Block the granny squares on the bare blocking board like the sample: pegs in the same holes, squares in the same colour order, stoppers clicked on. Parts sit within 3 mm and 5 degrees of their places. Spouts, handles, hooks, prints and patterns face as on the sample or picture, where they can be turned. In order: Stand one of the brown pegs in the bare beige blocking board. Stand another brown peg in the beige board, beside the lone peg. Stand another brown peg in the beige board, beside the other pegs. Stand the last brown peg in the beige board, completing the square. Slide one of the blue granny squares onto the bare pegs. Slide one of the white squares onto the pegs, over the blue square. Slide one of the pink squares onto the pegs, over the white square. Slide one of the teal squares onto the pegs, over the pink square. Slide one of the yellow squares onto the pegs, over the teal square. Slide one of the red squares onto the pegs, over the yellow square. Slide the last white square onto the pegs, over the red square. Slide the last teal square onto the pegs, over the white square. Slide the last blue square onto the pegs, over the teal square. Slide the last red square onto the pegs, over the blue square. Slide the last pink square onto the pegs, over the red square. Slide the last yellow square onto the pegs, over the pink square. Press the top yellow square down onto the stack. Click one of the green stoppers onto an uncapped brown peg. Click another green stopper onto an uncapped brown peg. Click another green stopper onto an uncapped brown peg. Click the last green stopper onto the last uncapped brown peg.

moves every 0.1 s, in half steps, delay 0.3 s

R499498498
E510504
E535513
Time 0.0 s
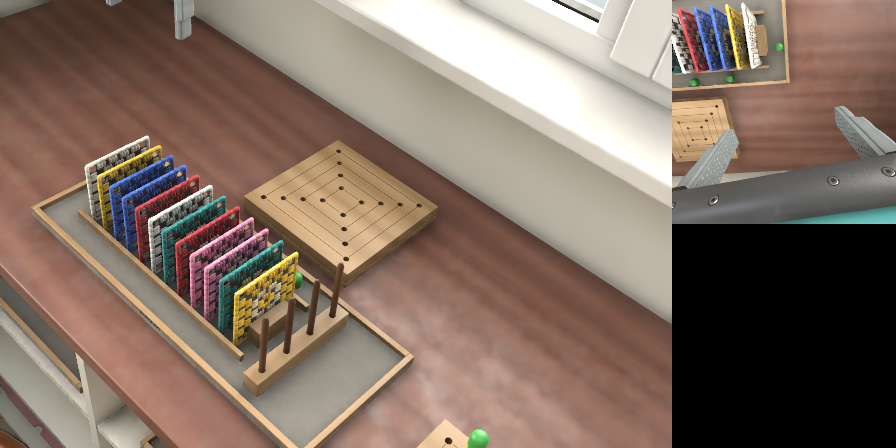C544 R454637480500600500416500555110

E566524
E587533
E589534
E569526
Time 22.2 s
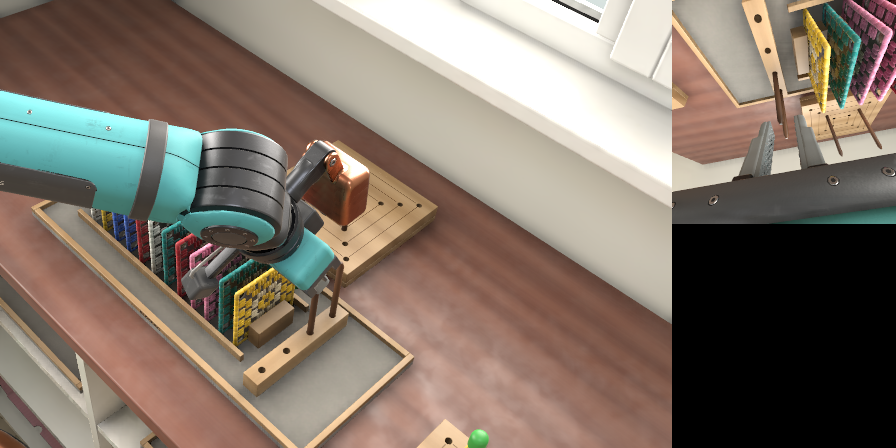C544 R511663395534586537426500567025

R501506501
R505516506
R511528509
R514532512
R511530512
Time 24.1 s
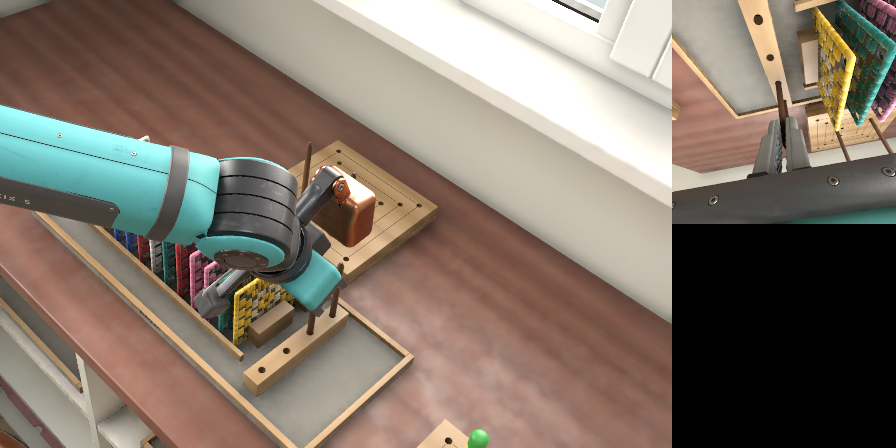C544 R514672397534587537426500568007

R501430521
R504448543
R506472571
R511488597501498499500
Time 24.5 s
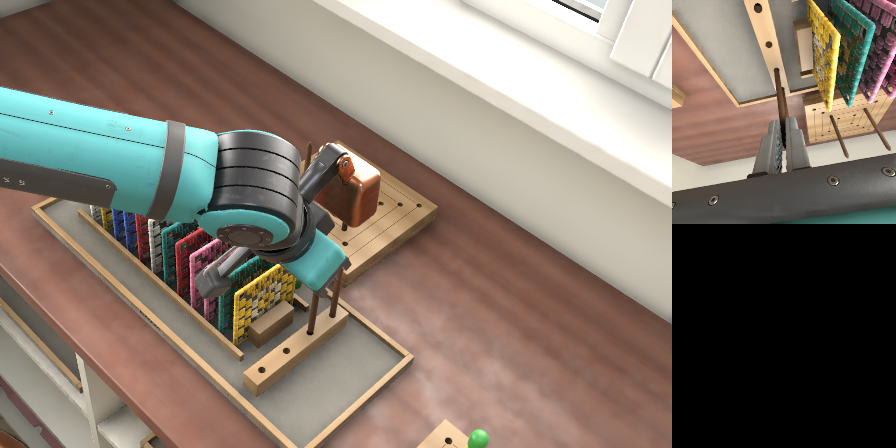C544 R514663398533587536426500568007

R511498615
R512500622
R507498626
R500500627
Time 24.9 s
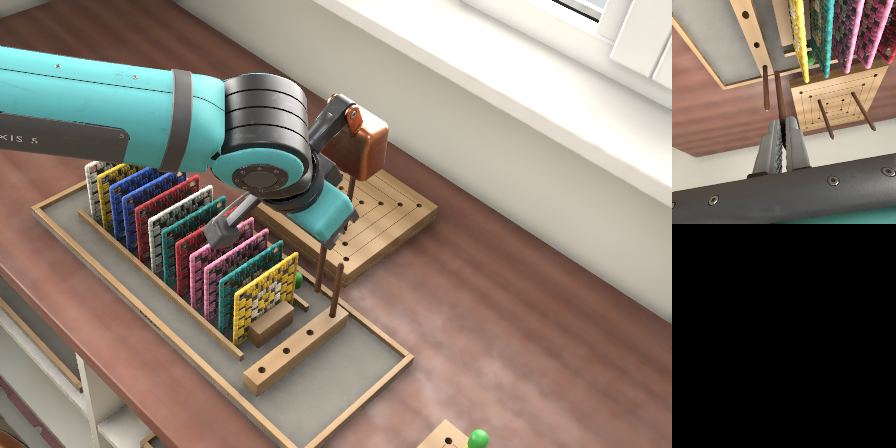C544 R516657409534587536426500568007

R489498627
R479500625
R482500622
R495498622
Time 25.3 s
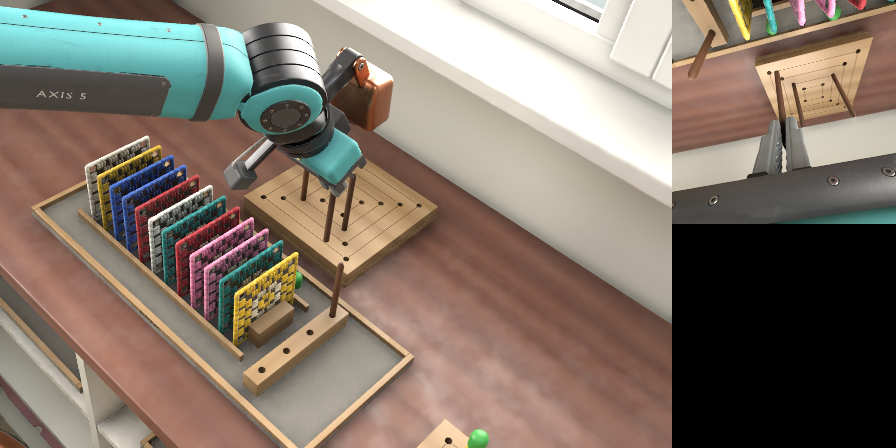C544 R518657431534587536426500567007

R518500617
R536500608
R541506587
R534514564
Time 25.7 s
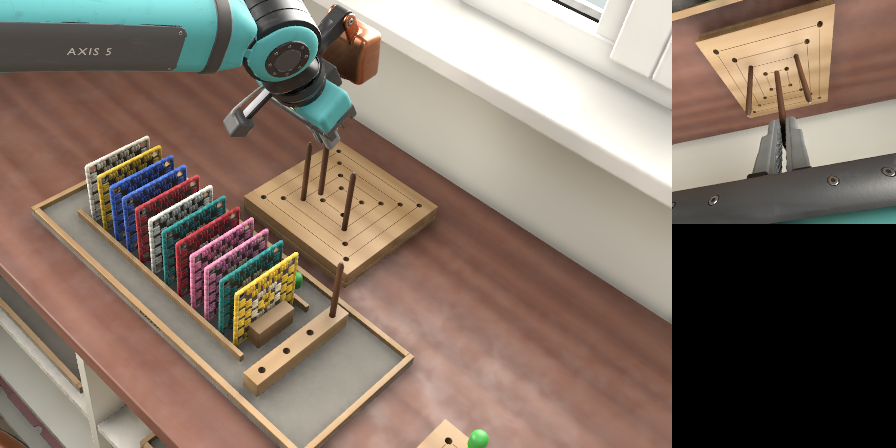C544 R516657454534587537426500568007

R520524536
R509530519
R501524507
hold
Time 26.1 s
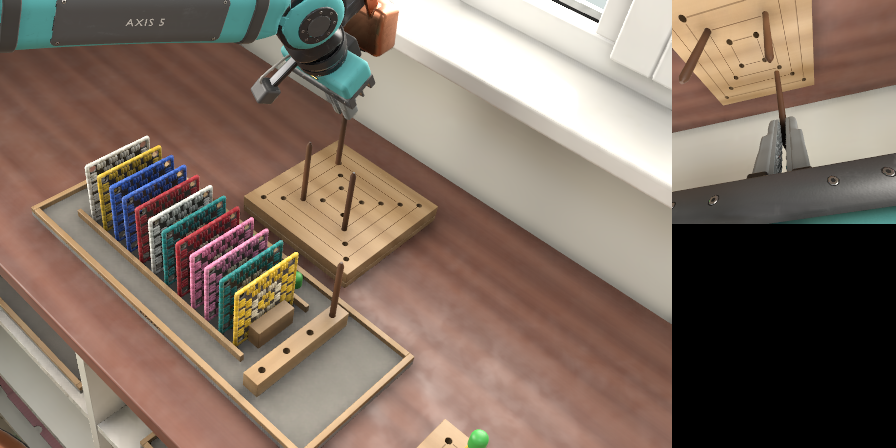C544 R522659470533587537426500567007

hold
hold
hold
hold
